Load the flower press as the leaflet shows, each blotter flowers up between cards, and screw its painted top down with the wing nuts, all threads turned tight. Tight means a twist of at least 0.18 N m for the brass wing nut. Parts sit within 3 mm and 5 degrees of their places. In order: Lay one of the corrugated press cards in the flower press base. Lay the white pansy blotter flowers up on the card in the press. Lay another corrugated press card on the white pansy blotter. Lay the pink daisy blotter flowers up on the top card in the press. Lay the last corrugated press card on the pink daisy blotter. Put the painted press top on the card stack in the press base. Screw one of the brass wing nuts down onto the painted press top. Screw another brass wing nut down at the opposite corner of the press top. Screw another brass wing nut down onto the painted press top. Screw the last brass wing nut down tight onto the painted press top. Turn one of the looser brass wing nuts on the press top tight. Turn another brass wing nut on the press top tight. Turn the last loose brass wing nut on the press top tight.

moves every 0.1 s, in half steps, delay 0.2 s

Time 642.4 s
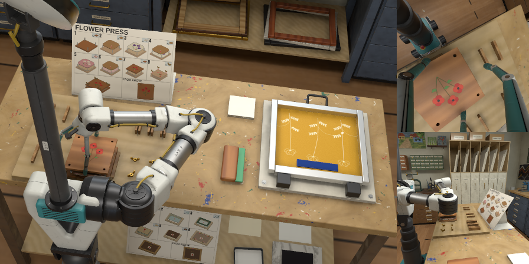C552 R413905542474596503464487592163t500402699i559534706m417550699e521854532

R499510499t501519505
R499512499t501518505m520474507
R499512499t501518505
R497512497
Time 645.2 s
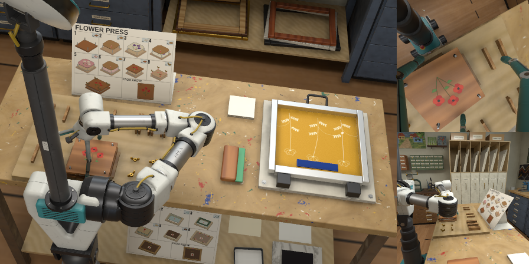C552 R413911542474597502464488592175t500391691i594554692m405555692e521857532

R497466497500500497500
R496464499500500494500
R493464499499500486500
R493466499499500477500
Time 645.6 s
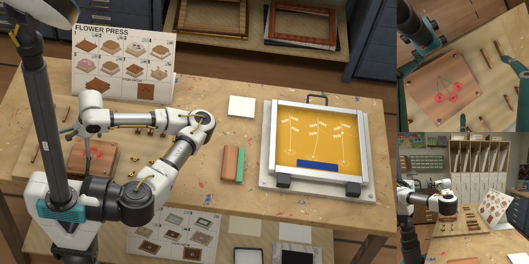C552 R413907542475597502464488592175t500391691i595554692m405555692e521856532

R490464499497500470500
R490464499497500468500t500502502i498499502m504497503
R490468499497500470500t500507505i493496505m509495506
R493474499497500476500t500512507i489494507m512493507
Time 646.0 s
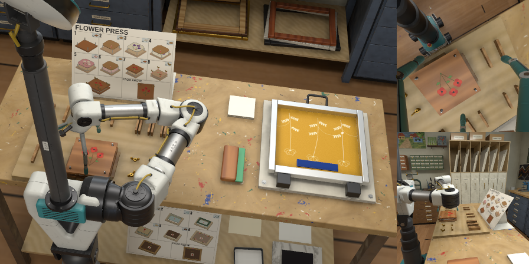C552 R413902542487599501463494593175t500391691i594554692m405555692e514848537

R496484499498500485500t500512506i489494506m511494505
R497490497500500492500t500511503i490495503m510494502
Rt500510501i491495501m510494500
Rt500512500i490494500m510494500
